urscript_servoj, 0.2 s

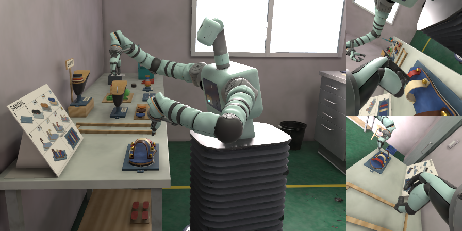R joints 77 74 -26 88 149 -113 15, 526 -274 278, -9 4 -99, 46 89 0, 12, tips 15 22 90, 15 57 92, 5 37 62. L joints 56 73 -39 123 128 -64 -42, 428 127 101, 22 -24 -94, 28 94 -18, 0, tips 17 -38 67, 14 -41 105, 5 -37 63. Torso joints 165. Base. Camera 685 1435 548, -24 -93 -27, -97 25 1
servoj([1.3497, 1.2968, -0.4536, 1.5444, 2.5943, -1.9649, 0.2586]) # right
rq_move(218) # right
set_thumb([0.015, 0.022, 0.090]) # right
set_index([0.015, 0.057, 0.092]) # right
set_middle([0.005, 0.037, 0.062]) # right
servoj([0.9839, 1.2667, -0.6848, 2.1504, 2.2377, -1.1139, -0.7260]) # left
rq_move(255) # left
set_thumb([0.017, -0.038, 0.067]) # left
set_index([0.014, -0.041, 0.105]) # left
set_middle([0.005, -0.037, 0.063]) # left
set_torso([0.165])
set_base([0.000, 0.000, 0.0000])

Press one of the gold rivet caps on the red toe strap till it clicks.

servoj([1.3491, 1.2978, -0.4529, 1.5456, 2.5949, -1.9643, 0.2588]) # right
rq_move(217) # right
set_index([0.015, 0.057, 0.091]) # right
servoj([0.9570, 1.1492, -0.7188, 2.1282, 2.2055, -1.0633, -0.7360]) # left
set_thumb([0.018, -0.038, 0.068]) # left
set_index([0.015, -0.041, 0.104]) # left
set_base([0.000, 0.000, 0.0001])
